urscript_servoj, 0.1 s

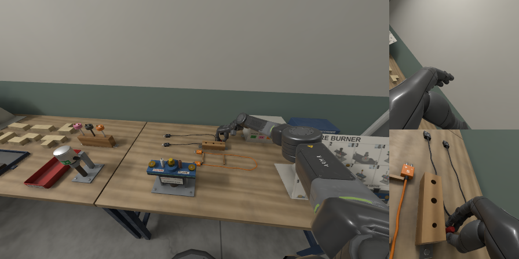R joints 78 39 -101 41 131 -43 -57, 629 -350 842, 0 0 -100, 77 63 0, 6, tips 14 33 124, 25 55 126, 7 55 125, -10 42 56, -22 41 51. L joints 25 120 34 141 -114 50 -19, 333 184 1447, 71 -70 -8, -70 -68 -19, 96, tips 15 12 123, 21 -106 124, 4 -106 125, -13 -107 122, -28 -104 102. Torso joints 327. Base. Head -15 38. Camera 84 -23 1430, 75 -20 -63, -26 -97 0
servoj([1.3547, 0.6856, -1.7671, 0.7181, 2.2880, -0.7575, -0.9949]) # right
rq_move(239) # right
set_thumb([0.014, 0.033, 0.124]) # right
set_index([0.025, 0.055, 0.126]) # right
set_middle([0.007, 0.055, 0.125]) # right
set_ring([-0.010, 0.042, 0.056]) # right
set_little([-0.022, 0.041, 0.051]) # right
servoj([0.4315, 2.0864, 0.5871, 2.4640, -1.9860, 0.8763, -0.3392]) # left
rq_move(0) # left
set_thumb([0.015, 0.012, 0.123]) # left
set_index([0.021, -0.106, 0.124]) # left
set_middle([0.004, -0.106, 0.125]) # left
set_ring([-0.013, -0.107, 0.122]) # left
set_little([-0.028, -0.104, 0.102]) # left
set_torso([0.327])
set_base([0.000, 0.000, 0.0000])
set_head([-0.2624, 0.6619])

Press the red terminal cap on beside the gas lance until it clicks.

servoj([1.4272, 0.7172, -1.8495, 0.7946, 2.3133, -0.7419, -0.9505]) # right
rq_move(255) # right
set_thumb([0.018, 0.052, 0.117]) # right
set_index([0.022, 0.043, 0.121]) # right
set_middle([0.006, 0.047, 0.121]) # right
set_ring([-0.010, 0.043, 0.056]) # right
set_little([-0.021, 0.041, 0.051]) # right
servoj([0.4331, 2.0869, 0.5876, 2.4622, -1.9827, 0.8760, -0.3417]) # left
set_base([0.000, 0.000, 0.0003])
